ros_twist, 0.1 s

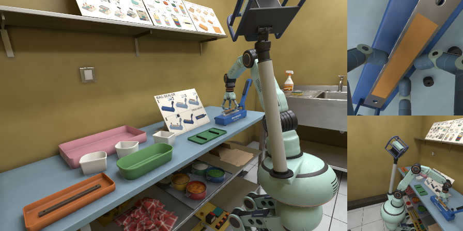R 393 -262 84, 0 0 -100, 100 -8 0, 36, tips 0 -32 133, 17 11 132, -22 12 132. Base. Camera -315 979 435, 71 -65 -25, -69 -73 -7

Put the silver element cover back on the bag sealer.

twist: {linear: {x: 0.004, y: 0.003, z: -0.033}, angular: {x: 0.00, y: 0.00, z: 0.00}}
gripper: {position: 0.021}
thumb: {thumb_x: 0.000, thumb_y: 0.000, thumb_z: 0.000}
index: {index_x: 0.000, index_y: 0.000, index_z: 0.000}
middle: {middle_x: 0.000, middle_y: 0.000, middle_z: 0.000}
cmd_vel: {linear: {x: 0.000, y: 0.000}, angular: {z: 0.00}}
